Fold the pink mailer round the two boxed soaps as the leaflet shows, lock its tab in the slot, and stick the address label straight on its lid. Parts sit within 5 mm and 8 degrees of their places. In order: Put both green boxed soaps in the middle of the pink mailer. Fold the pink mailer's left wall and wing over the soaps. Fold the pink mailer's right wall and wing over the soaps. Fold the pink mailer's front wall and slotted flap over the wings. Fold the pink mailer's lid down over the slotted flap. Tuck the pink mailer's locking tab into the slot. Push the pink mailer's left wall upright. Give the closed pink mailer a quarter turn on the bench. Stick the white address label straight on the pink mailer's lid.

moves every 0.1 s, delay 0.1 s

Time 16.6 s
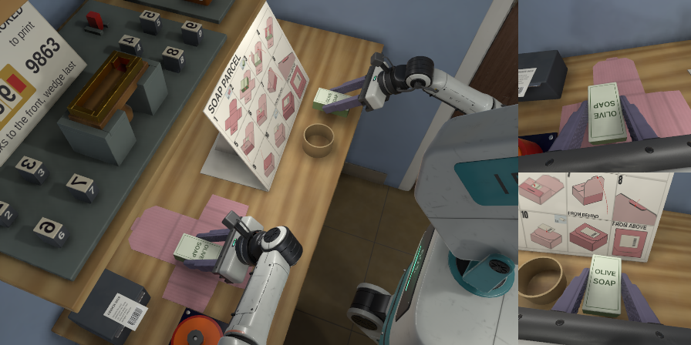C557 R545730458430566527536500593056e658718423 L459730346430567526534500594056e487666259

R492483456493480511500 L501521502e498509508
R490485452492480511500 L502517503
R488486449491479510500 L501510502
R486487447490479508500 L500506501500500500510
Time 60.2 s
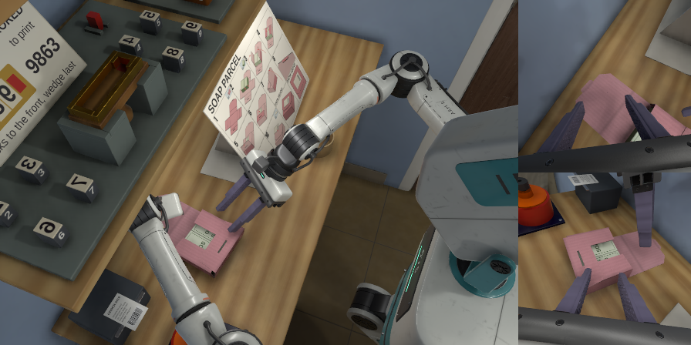C557 R476731366439574471451494587050e578676430 L436730371491588547596495528076e488679281

R501511501507501489500 L480530503505502502500
R501511501506500493500 L487524501
L495513501501499501500
R501510502 L498505501
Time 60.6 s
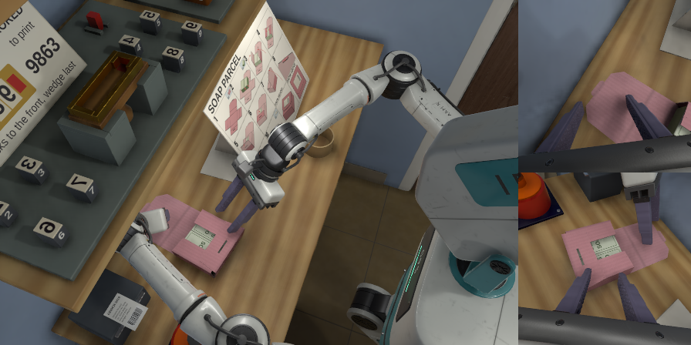C557 R476731366449583477450494587050e572672425 L428741372493584554597494522079e490687288

L499503500
L499503500
hold
R501510502502500498500
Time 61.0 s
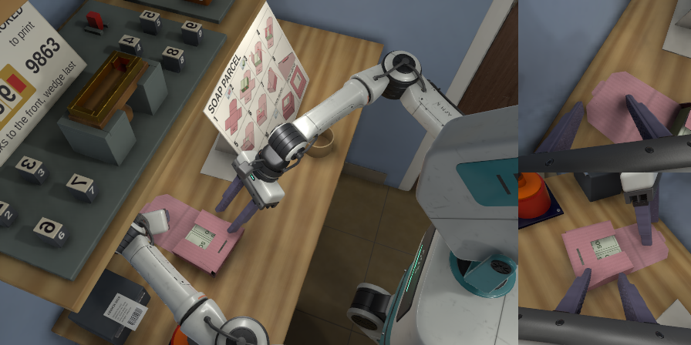C557 R476731366449583477450494587050e572672425 L428742373491584554597495523078e490687287

L501503500
L503502499
L504502499
L505502499
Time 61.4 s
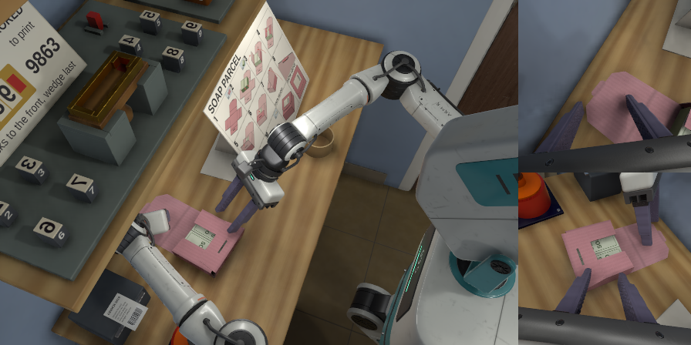C557 R476731366449583477450494587050e572672425 L428742373491584554597496523079e489687285

hold
L502500500
L501498500
L501496501
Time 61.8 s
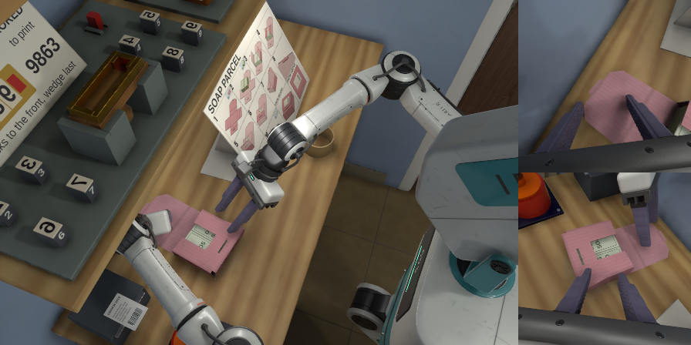C557 R476731366450583477450494587050e572672425 L429742372491584554597496523079e488687283

L502493501
L502490501
L502488500
L503486500
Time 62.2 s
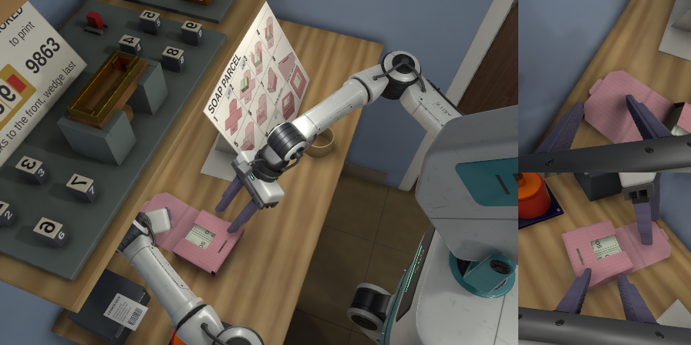C557 R476731366450583477450494587050e572672425 L429739372491584554597496523079e488686283

L505482499
L507480498
L509479497
L510479496
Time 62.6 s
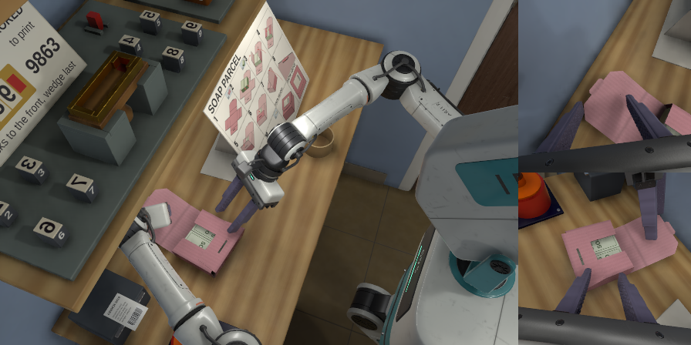C557 R476731366450583477450494587050e572672425 L431732371491584554597496523079e488682280

L511480495
L512482495
L512485495
L511488495
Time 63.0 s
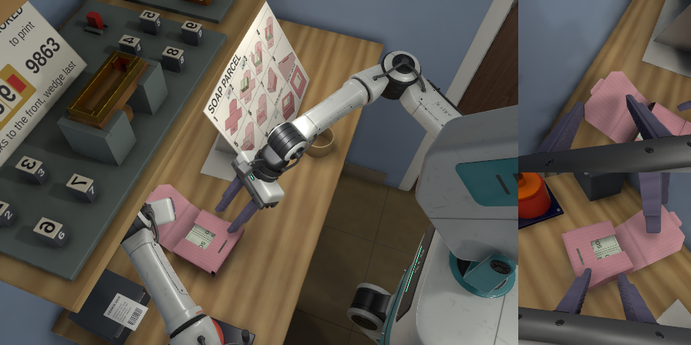C557 R476731366450583477450494587050e572672425 L435723369491584554597496523079e486678274

L510490495
L508493496
L495505503
L481519510
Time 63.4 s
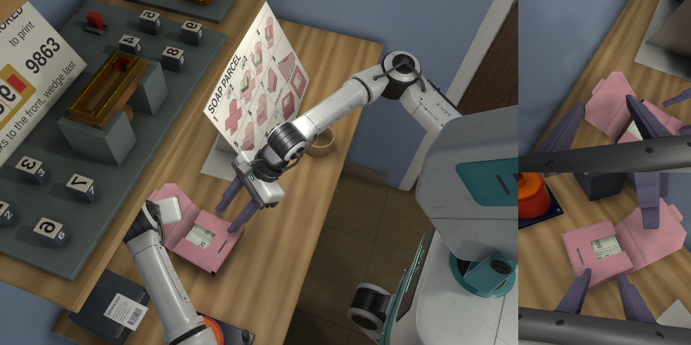C557 R476731366450583477450494587050e572672425 L439718367491584554597496523079e486675268

L474532513
L475536512
L484525508
L493509503
